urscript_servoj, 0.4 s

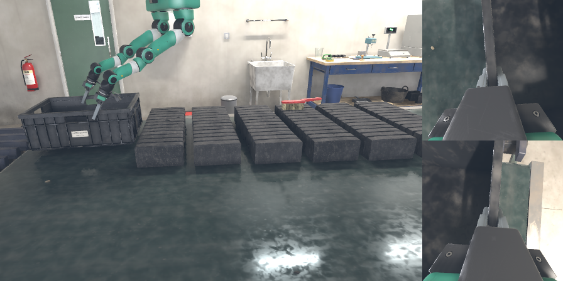R joints -7 54 22 -19 -53 40, 587 -189 218, 44 -20 -88, -41 -91 1, 18. L joints 10 56 18 20 -52 -43, 583 232 219, 43 -20 -88, -41 -91 1, 18. Torso joints 425. Base. Camera 790 1953 702, -45 -81 -37, -87 49 -2
servoj([-0.1241, 0.9470, 0.3799, -0.3265, -0.9169, 0.6924]) # right
rq_move(198) # right
servoj([0.1669, 0.9779, 0.3159, 0.3493, -0.9057, -0.7522]) # left
rq_move(198) # left
set_torso([0.425])
set_base([0.000, 0.000, 0.0000])

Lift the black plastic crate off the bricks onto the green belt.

servoj([-0.1237, 0.9435, 0.4051, -0.3223, -0.9283, 0.6868]) # right
rq_move(254) # right
servoj([0.1664, 0.9835, 0.3202, 0.3477, -0.9075, -0.7505]) # left
rq_move(254) # left
set_torso([0.388])
